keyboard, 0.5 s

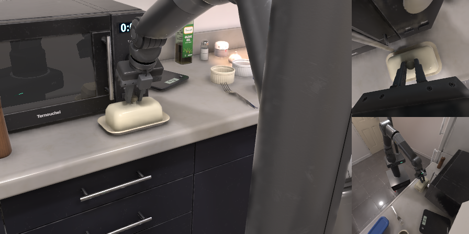R -108 389 980, -22 88 41, 88 0 48, 22. Camera 471, 1 42 91, 100 -2 0

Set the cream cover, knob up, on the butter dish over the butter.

> a1 f1 w1 z13
